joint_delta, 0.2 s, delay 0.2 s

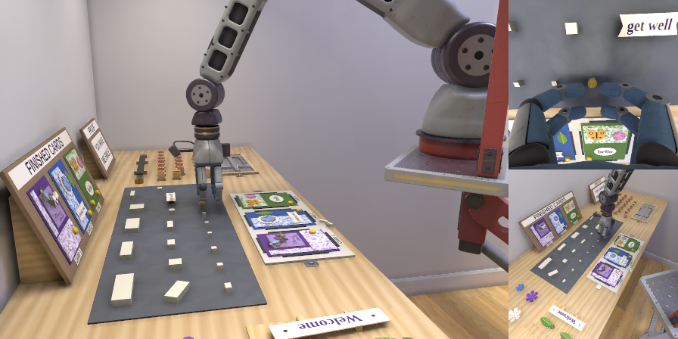R joints -22 51 103 0 26 69, 758 207 22, -1 0 -100, 67 -74 0, 20, tips 18 -19 131, 18 18 130, -18 18 131, -18 -18 130. Torso joints 484. Base. Camera 142 1018 351, 50 -83 -24, -86 -52 0

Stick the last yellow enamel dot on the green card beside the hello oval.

R499516497500487501501t500500500i500500500m500500500r500500500
